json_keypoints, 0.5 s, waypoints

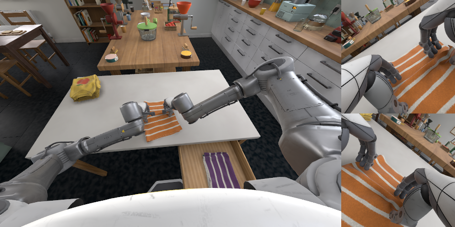R 579 -29 830, 1 9 -100, 96 27 3, 37, tips 15 26 134, 25 78 135, 6 80 135, -11 80 131. L 558 104 832, 4 -8 -100, -100 -2 -3, 54, tips 13 -16 134, 25 -86 136, 7 -85 135, -11 -87 131. Base. Camera 130 -6 1414, 60 -5 -80, -9 -100 0
{"right": {"points": [577.9, -39.3, 949.4, 551.9, -36.3, 828.9, 606.5, -21.3, 830.8], "thumb": [14.6, 26.1, 133.7], "index": [24.7, 77.9, 134.9], "middle": [6.5, 80.2, 135.0], "ring": [-11.2, 80.3, 131.3]}, "left": {"points": [553.7, 114.5, 951.0, 521.2, 103.6, 830.3, 594.7, 104.9, 832.8], "thumb": [12.9, -15.9, 134.0], "index": [24.7, -85.9, 135.7], "middle": [6.8, -85.5, 135.1], "ring": [-11.2, -86.5, 131.3]}, "base": [0.0, 0.0, 0.000]}

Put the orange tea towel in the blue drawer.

{"right": {"points": [576.8, -39.8, 942.9, 548.2, -37.3, 822.2, 608.4, -20.9, 824.5], "thumb": [14.1, 21.5, 134.4], "index": [24.7, 79.8, 135.5], "middle": [6.2, 80.2, 135.0], "ring": [-11.3, 80.2, 131.2]}, "left": {"points": [552.6, 114.6, 943.0, 520.7, 104.0, 822.1, 594.1, 105.3, 825.0], "thumb": [13.1, -15.9, 134.0], "index": [25.5, -86.3, 135.6], "middle": [6.7, -85.6, 135.0]}, "base": [0.1, 0.1, 0.001]}
